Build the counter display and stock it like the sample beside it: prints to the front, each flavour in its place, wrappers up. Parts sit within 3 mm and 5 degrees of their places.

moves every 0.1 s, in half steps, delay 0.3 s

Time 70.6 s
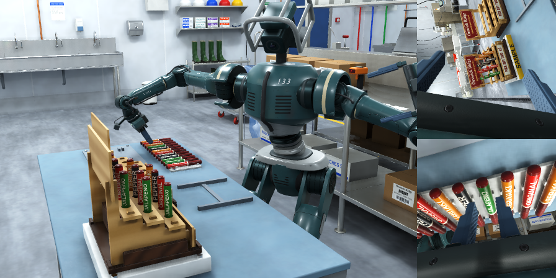C515 R434633728546586521460500592027e471562752 L607552532411534532522591465110e663585569

R501528498
R500524500
R500522500
hold
R500504500
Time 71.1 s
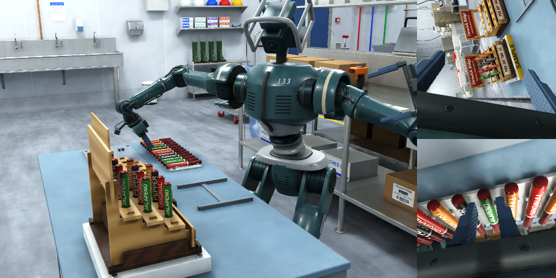C515 R434639728546586520460500591027e469562751 L607552532411534532522591465110e663585569

hold
hold
R500500500500500500487
hold
hold
hold
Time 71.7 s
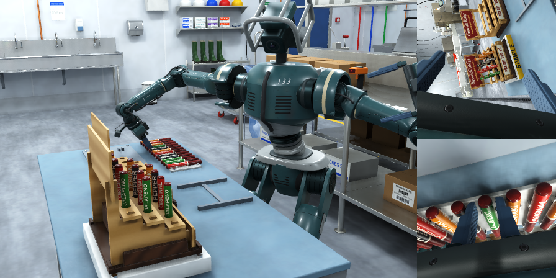C515 R434641728546586520460500591027e469562750 L607552532411534532522591465110e663585569

hold
R500500500500500500496
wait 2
R499480497
R498458492498500503500e514500511
R498442466494500513500e523504520
R500438438490500520500
R499440413489500524500
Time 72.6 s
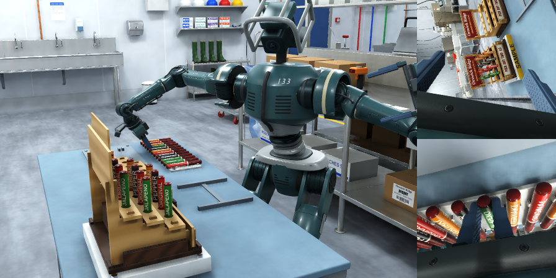C515 R434640728546586520460500591017e469562751 L607552532411534532522591465110e663585569

R498446404488500526500
R497448398487500527500
R499452399487500527500
R498454396488500526500e476512482
R498456396486500525500
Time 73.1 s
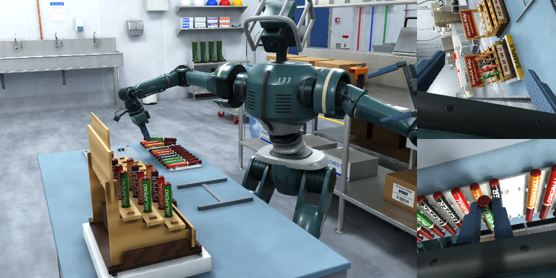C515 R434625711530594514459500591017e473563754 L607552532411534532522591465110e663585569

R496456395488500526500
R498456396487500527500
R497458394487500527500
R497458394487500527500
R497458394488500526500
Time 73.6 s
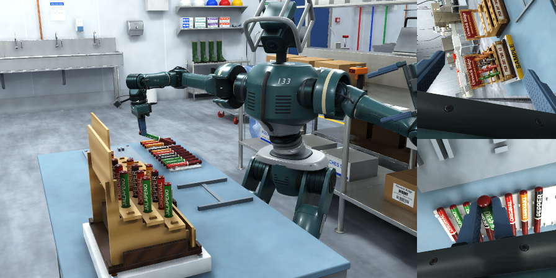C515 R433613684506600503459500591017e466564748 L607552532411534532522591465110e663585569

R499458395487500527500
R499460395487500527500
R497460394487498527500
R497460394488498526500
R497460394487500527500
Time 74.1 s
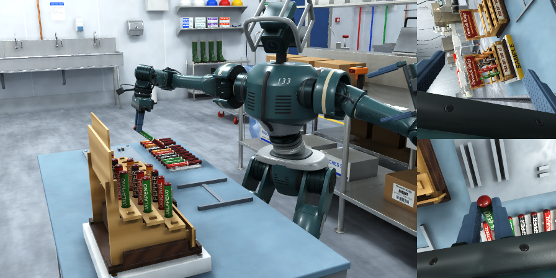C515 R432602657482598492460499591017e454564734 L607552532411534532522591465110e663585569

R498460392487500527500e471484405
R498460392487500527500
R498462392487500527500
R500464393487500527500
R500464393487500527500
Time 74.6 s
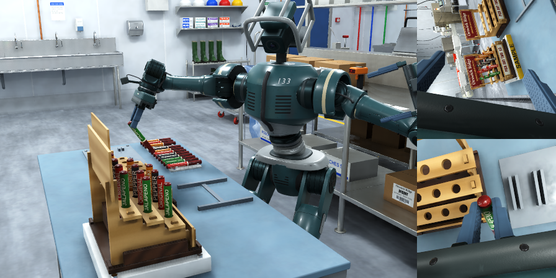C515 R432592629458589482459499591017e443562711 L607552532411534532522591465110e663585569

R498464392487500527500
R500466390487498527500e510482407
R500468390487498527500
R500474390489500528500
R502482394487500527500
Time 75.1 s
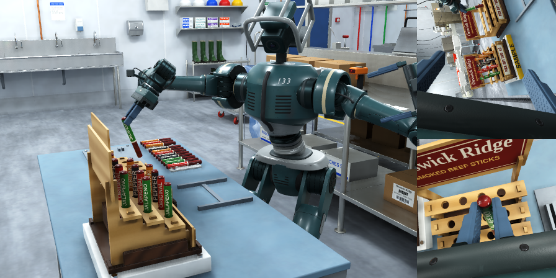C515 R431582601438574473459499591017e441559685 L607552532411534532522591465110e663585569

R500498415490500522500
R500510441492498516500
R500512471496498509500
R498506492
hold
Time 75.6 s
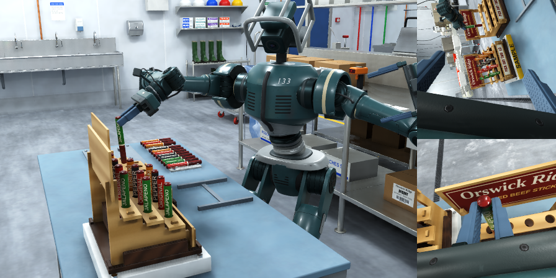C515 R431576573423554466459499591017e447557662 L607552532411534532522591465110e663585569

hold
hold
hold
R499510502
R497520501
R497534501
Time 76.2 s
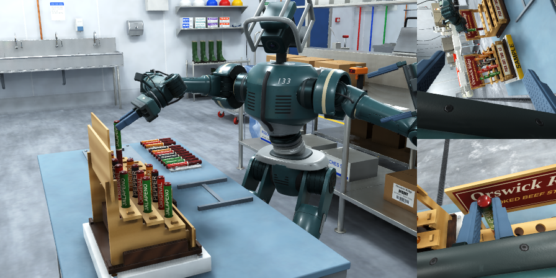C515 R431578570421550465459499591017e448558659 L607552532411534532522591465110e663585569

R499544502498500499500
R500552500
R500554500
R500548500
R500538500
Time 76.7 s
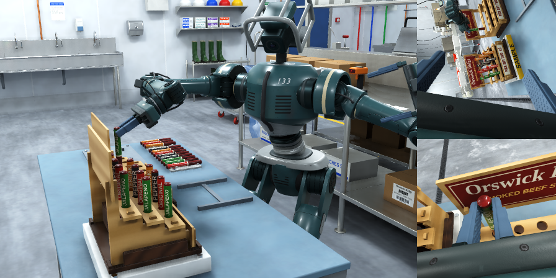C515 R431584570421550464459499591017e447561660 L607552532411534532522591465110e663585569

R500528500
R500522500
hold
hold
hold
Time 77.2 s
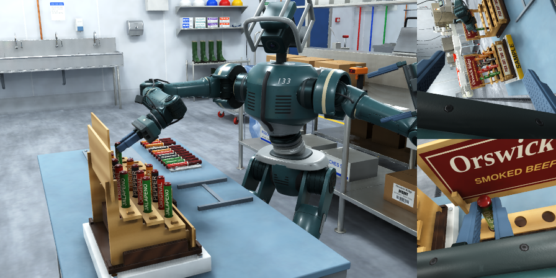C515 R431596570422551464459500591017e447566660 L607552532411534532522591465110e663585569

R500500500500502500510
hold
hold
hold
hold
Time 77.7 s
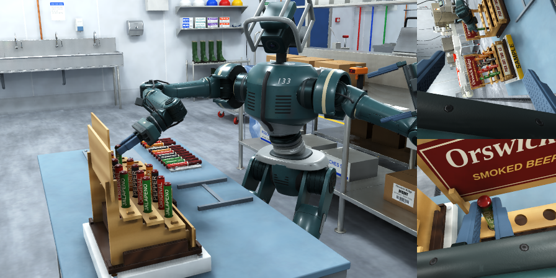C515 R431597570421551465459500591022e447567660 L607552532411534532522591465110e663585569

hold
hold
hold
R515486507e498486503
R527476520502498497500
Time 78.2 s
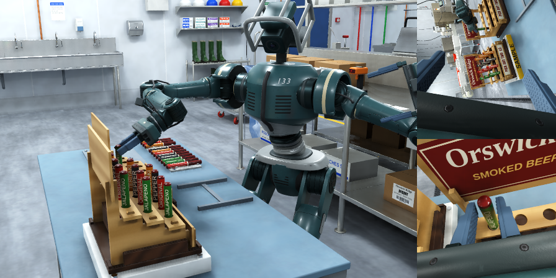C515 R431597570421551465459500591027e447567660 L607552532411534532522591465110e663585569

R525484554507498490500
R510504588510500480500
R499518609512502474500
R497524615511500472500
R496528617513500473500
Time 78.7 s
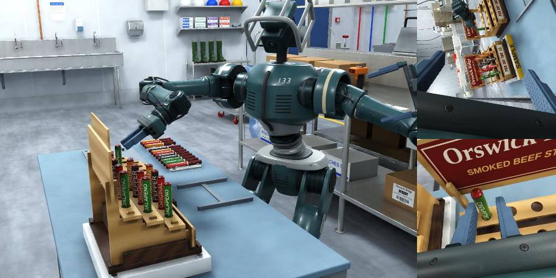C515 R435594578424555466458499591027e446564663 L607552532411534532522591465110e663585569

R493528617513500473500
R493528617513502473500
R493528617514502471500
R494528615514500471500
R493528614513500473500
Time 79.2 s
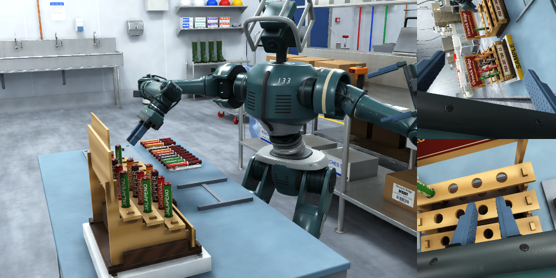C515 R434600607440575473459500591027e441566689 L607552532411534532522591465110e663585569

R493528614513502473500
R494528615513502473500
R494528615511500472500
R494528615511500472500
R493526614513500473500e554498582
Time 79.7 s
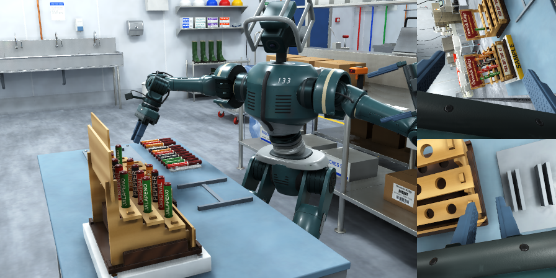C515 R433608637460590483459500591027e446566718 L607552532411534532522591465110e663585569

R493526614513500473500e553500572
R494526615513500473500e554502561
R494526615513500473500
R493526614513500473500
R493526614513500473500
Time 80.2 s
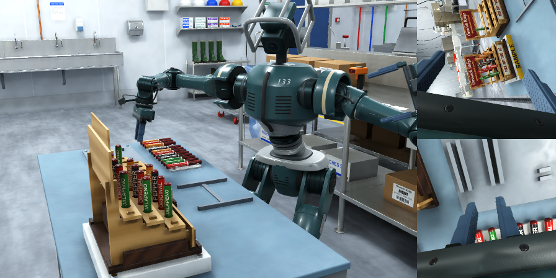C515 R431615667484598492459501591027e460565742 L607552532411534532522591465110e663585569

R493526614513500473500
R494526615515500474500e526496519
R494526615515500474500e522500517
R493526614513500473500
R493526614513500473500
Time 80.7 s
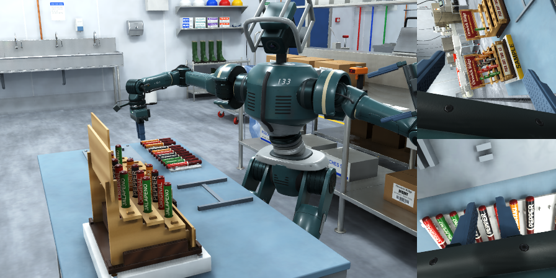C515 R430621697509600503460501591027e472563753 L607552532411534532522591465110e663585569

R494528613513500473500
R494528613513500473500
R493528607512500474500e480504487
R493526588511498479500
R495522563510498485500
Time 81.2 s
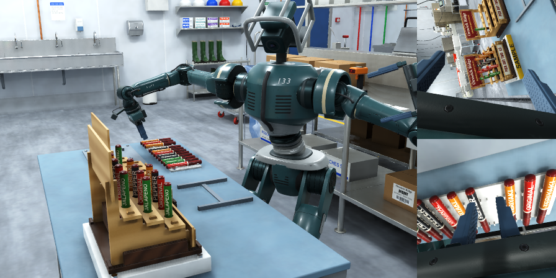C515 R428628727534593514460501592027e475561755 L607552532411534532522591465110e663585569

R497514534
hold
hold
hold
hold
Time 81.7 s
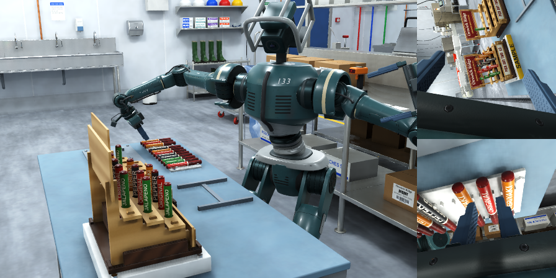C515 R427633744547586520460500591027e471562752 L607552532411534532522591465110e663585569

hold
hold
R498500499
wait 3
R500512500
R502522501
